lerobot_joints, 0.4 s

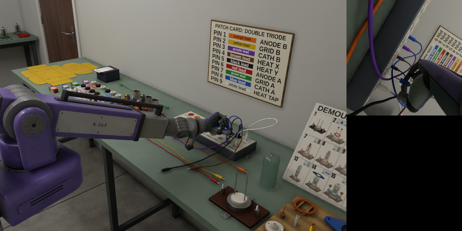R joints 12 68 98 -135 -22 56, 759 -239 100, 42 -89 -17, 91 42 4, 0, tips 17 37 104, 19 60 104, 7 32 71, -8 29 65, -17 31 58. Torso joints 714. Base. Camera -275 -760 708, 70 57 -43, 63 -78 1
{"j1.pos": 12.0, "j2.pos": 67.7, "j3.pos": 98.5, "j4.pos": -134.6, "j5.pos": -21.7, "j6.pos": 56.2, "grip.pos": 0, "thumb_x.pos": 17.1, "thumb_y.pos": 36.8, "thumb_z.pos": 103.6, "index_x.pos": 18.7, "index_y.pos": 59.5, "index_z.pos": 104.1, "middle_x.pos": 7.0, "middle_y.pos": 32.4, "middle_z.pos": 71.4, "ring_x.pos": -7.6, "ring_y.pos": 29.2, "ring_z.pos": 65.0, "little_x.pos": -17.1, "little_y.pos": 30.8, "little_z.pos": 57.8, "t1.pos": 714.1, "forward.pos": 0.0, "left.pos": 0.0, "turn_left.pos": 0.0}

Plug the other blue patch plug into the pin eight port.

{"j1.pos": 11.9, "j2.pos": 67.8, "j3.pos": 98.3, "j4.pos": -134.0, "j5.pos": -21.6, "j6.pos": 55.7, "grip.pos": 0, "thumb_x.pos": 17.3, "thumb_y.pos": 39.4, "thumb_z.pos": 102.3, "index_x.pos": 19.1, "index_y.pos": 56.7, "index_z.pos": 102.7, "middle_x.pos": 7.0, "middle_y.pos": 33.3, "middle_z.pos": 76.6, "ring_x.pos": -8.0, "ring_y.pos": 29.7, "ring_z.pos": 68.1, "little_x.pos": -16.6, "little_y.pos": 30.7, "little_z.pos": 62.5, "t1.pos": 714.2, "forward.pos": -0.1, "left.pos": -0.1, "turn_left.pos": 0.0}
